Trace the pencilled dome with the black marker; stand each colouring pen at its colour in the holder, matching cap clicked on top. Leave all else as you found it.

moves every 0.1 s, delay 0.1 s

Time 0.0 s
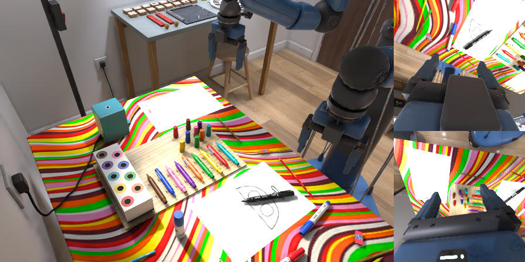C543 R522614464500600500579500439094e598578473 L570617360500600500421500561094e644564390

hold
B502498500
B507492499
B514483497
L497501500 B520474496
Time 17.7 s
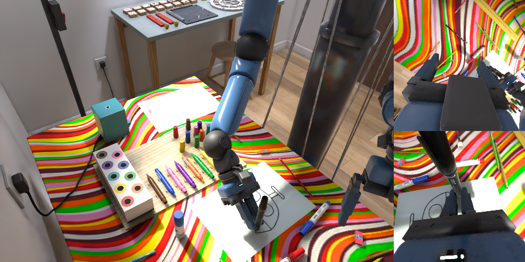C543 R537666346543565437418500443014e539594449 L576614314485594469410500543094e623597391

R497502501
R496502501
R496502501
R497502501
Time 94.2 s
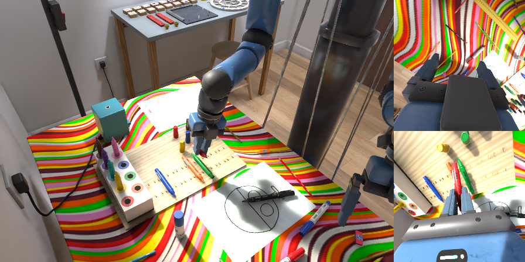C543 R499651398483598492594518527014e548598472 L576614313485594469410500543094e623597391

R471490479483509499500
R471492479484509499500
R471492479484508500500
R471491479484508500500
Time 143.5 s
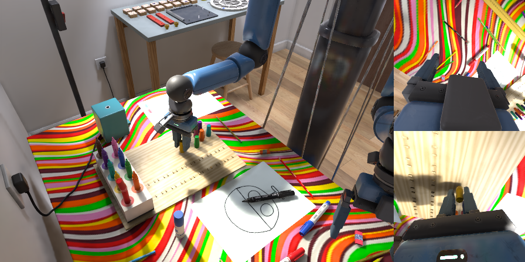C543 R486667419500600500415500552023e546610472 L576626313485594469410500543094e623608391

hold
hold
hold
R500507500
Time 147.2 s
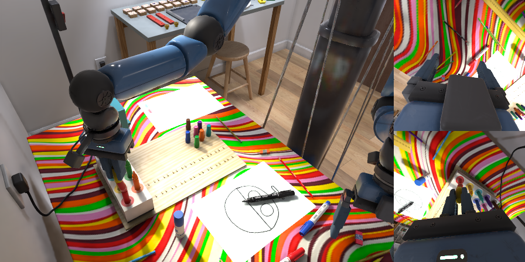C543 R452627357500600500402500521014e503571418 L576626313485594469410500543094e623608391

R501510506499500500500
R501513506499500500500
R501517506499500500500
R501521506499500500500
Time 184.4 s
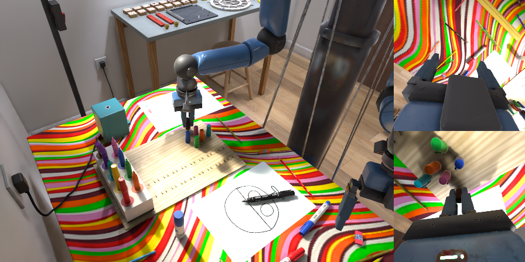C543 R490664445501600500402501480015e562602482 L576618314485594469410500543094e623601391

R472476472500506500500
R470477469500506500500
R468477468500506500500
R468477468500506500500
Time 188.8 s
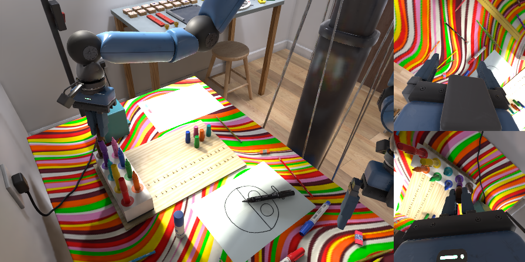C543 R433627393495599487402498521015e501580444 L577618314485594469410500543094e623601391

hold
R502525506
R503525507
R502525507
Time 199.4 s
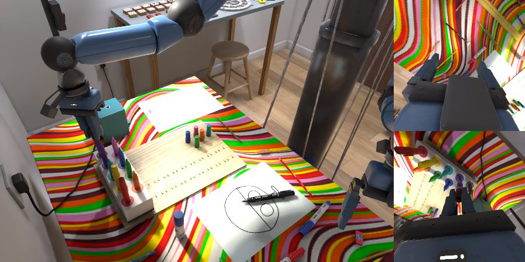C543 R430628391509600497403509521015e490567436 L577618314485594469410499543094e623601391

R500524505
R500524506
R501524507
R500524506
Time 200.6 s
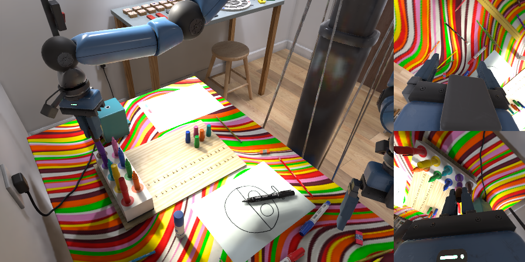C543 R429628391507600497402508520015e491568437 L576618314485594469410500543094e623601391

R496503503502501504500
R495502503501501504500
R496498502501500504500
R499494501501500504500
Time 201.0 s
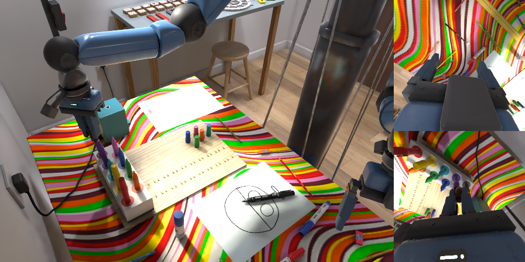C543 R428628392502600499402503521015e492570437 L576618314485594469410500543094e623601391

R500494500
hold
hold
hold
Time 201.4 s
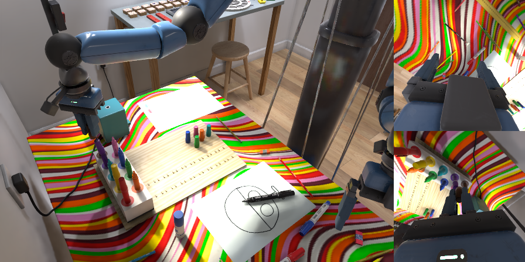C543 R428626392500600500402500521015e494571437 L576618314485594469410500543094e623601391

hold
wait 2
R500501500
hold
hold
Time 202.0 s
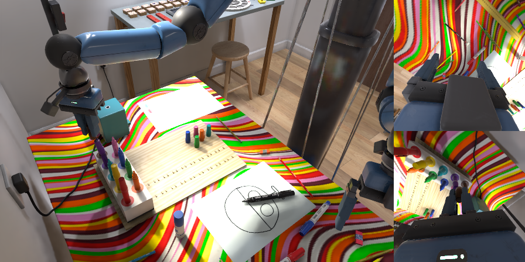C543 R428626392500600500402500521015e494571437 L576618314485594469410500543094e623601391

hold
R503500497
R505501495
R504504497
R502506499
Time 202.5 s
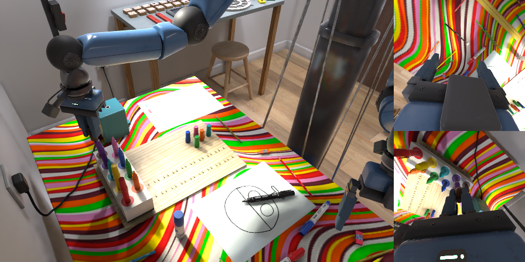C543 R429626391500600500402500521015e494571437 L576618314485594469410500543094e623601391

R504505501
R506503503500500501500
R506505503
R504508501501500501500
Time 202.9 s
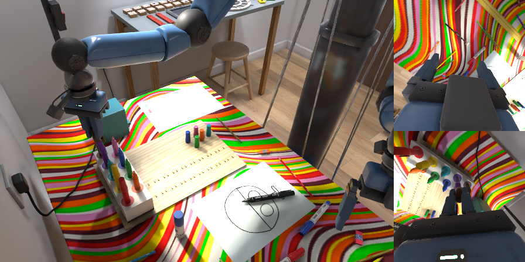C543 R431627391499600500402499521015e496573437 L576618314485594469410500543094e623600391

R504512501501500502500
R504515501501500502500
R503519502501500501500
R503521503
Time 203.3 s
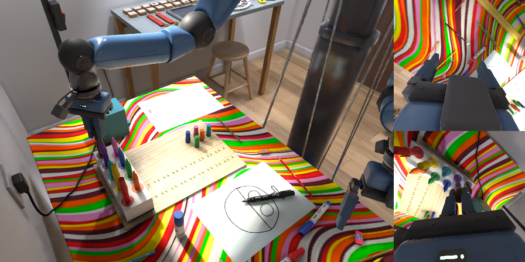C543 R432628390495600500402495521015e498575438 L577618314485594469410500543094e623600391

R504522503502500500500
R504522502502500500500
R505522502502500500500
R505523503502500501500
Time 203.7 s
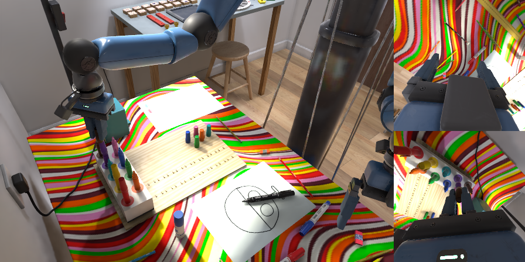C543 R433628390492600500403493521015e499576438 L577618314485594469410500543094e623600391

R505523503
R506523503502500499500
R506523503502500499500
R506523503
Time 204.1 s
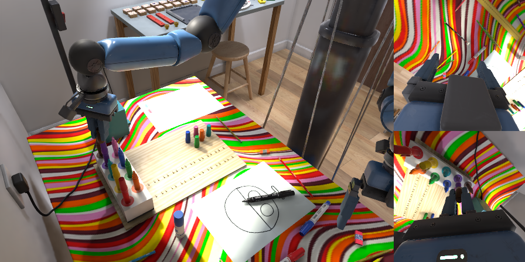C543 R434628390489599501403489521015e502578438 L577618314485594469410500543094e623601391

R505523503
R505523502
hold
hold
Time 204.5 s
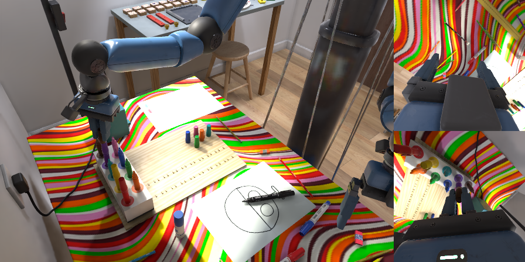C543 R435628390488599501403488521015e503579438 L577618314485594469410500543094e623601391

R503523503
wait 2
R504524503
R505524504
R506525505
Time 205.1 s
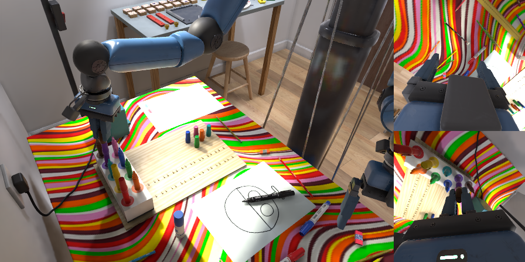C543 R435628390487599501403488521015e503580438 L577618314485594469410500543094e623601391

hold
R505524504
R505524503502500496500
R505524502
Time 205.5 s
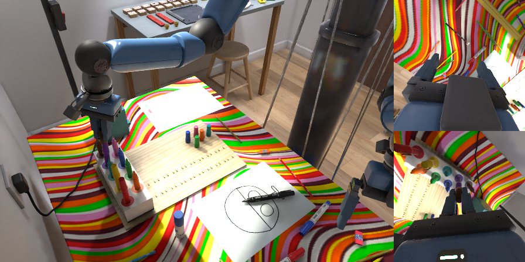C543 R435628390487599500403487521015e504580439 L577618314485594469410500543094e623601391

R504524501
R504524502
R505524504
hold
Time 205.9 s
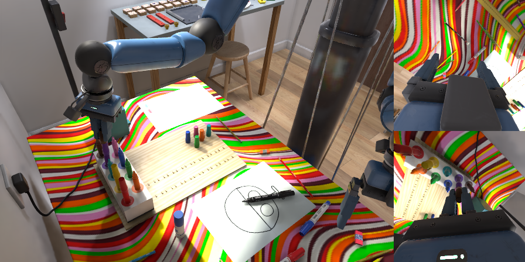C543 R435628390486599501403486521015e504580439 L577618314485594469410500543094e623601391

hold
hold
R501523503
R499523503501500494500
R497523504501500494500
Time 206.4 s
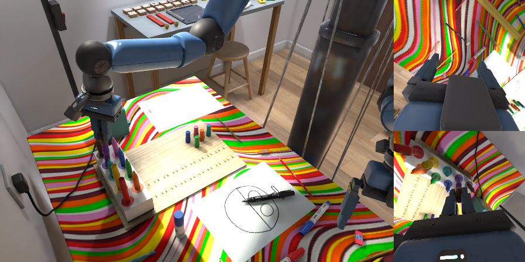C543 R435628390487599501403487521015e504580439 L577618314485594469410500543094e623601391

R497523504501500494500
R497522504501500494500
R497522504501500495500
R498522504
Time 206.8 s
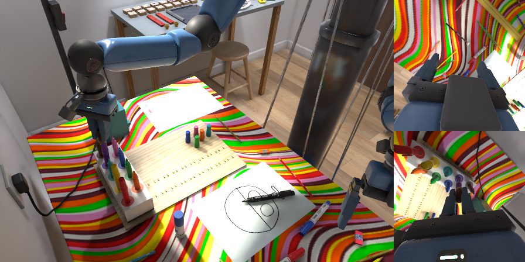C543 R434628390492600500403492521015e501578438 L577618314485594469410500543094e623601391

hold
hold
hold
R499513503
R498506503501500497500
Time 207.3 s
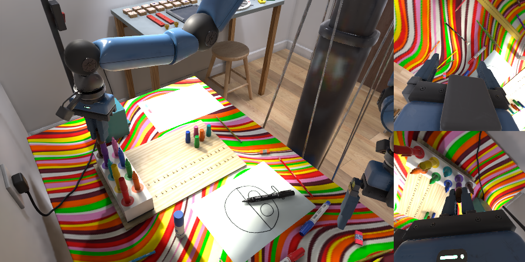C543 R433628390493600499402494521015e500577438 L577618314485594469410500543094e623601391

R496503502501500495500
R496500502500500495500
R498497502500500497500
R500493501
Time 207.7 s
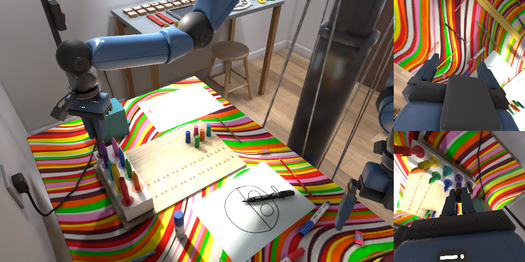C543 R432628391499600500402499521015e497575438 L576618313485594469410500543094e623601391

hold
hold
R500500500
hold
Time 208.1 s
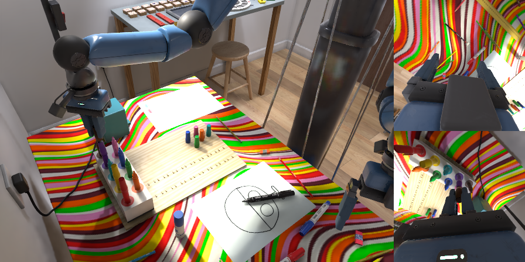C543 R432626391500600500402500521015e497574437 L576618314485594469410500543094e623601391

R500501500500500499500
R504501499499500496500
R506502498498500493500
R505505499499500495500
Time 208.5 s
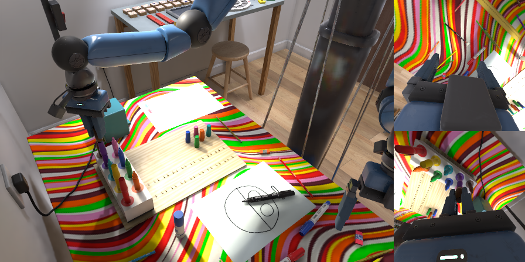C543 R433627390502600499402503521015e496573437 L576618314485594469410500543094e623601391

R502508500
R501510500
R501512500
R502515501
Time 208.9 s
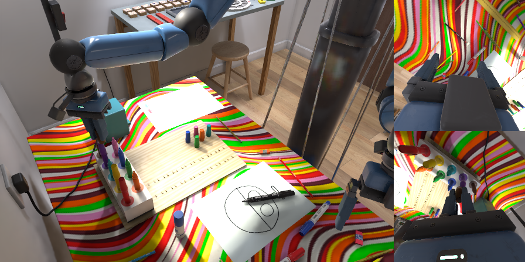C543 R434628390506600498402507521015e495572437 L576618314485594469410500543094e623600391

R501518502
R501519502
hold
hold
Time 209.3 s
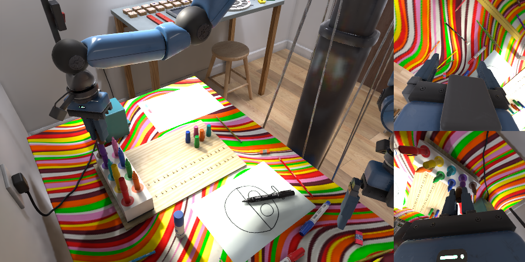C543 R434628390505600497402505521015e495572437 L577618314485594469410500543094e623600391

hold
hold
R502520502
R501519502
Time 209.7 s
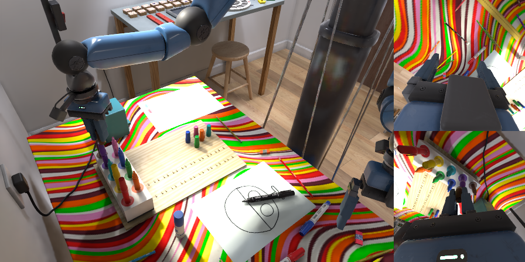C543 R434629390505600498402506521015e495572437 L577618314485594469410500543094e623601391

R502521502
R502522502
R502523502
hold
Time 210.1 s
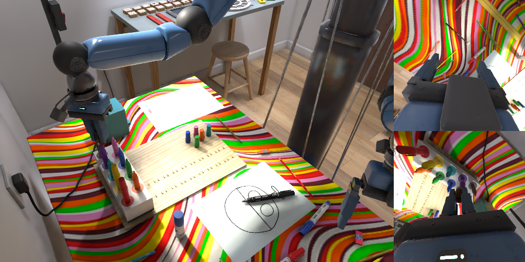C543 R433629390504600497402505521015e495572437 L577618314485594469410500543094e623600391

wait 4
R502521503
R502514502
R502506502
R501500501
